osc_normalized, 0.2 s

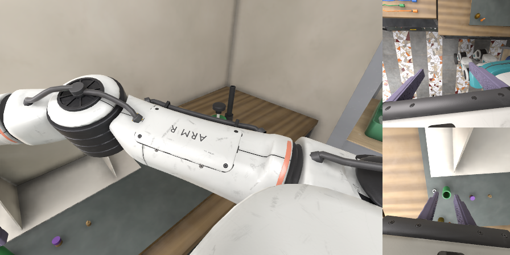R 557 57 97, 0 0 -100, -38 -93 0, 44. L 230 340 371, 0 0 -100, 0 -100 0, 128. Base. Head -51 35. Camera 125 -69 504, 51 -64 -57, -78 -62 0

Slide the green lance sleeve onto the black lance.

[0.006, -0.006, -0.100, 0.000, 0.000, 0.000, 0.32, 0.000, 0.000, 0.000, 0.000, 0.000, 0.000, -1.00, 0.000, 0.000, 0.000, 0.000, 0.000]
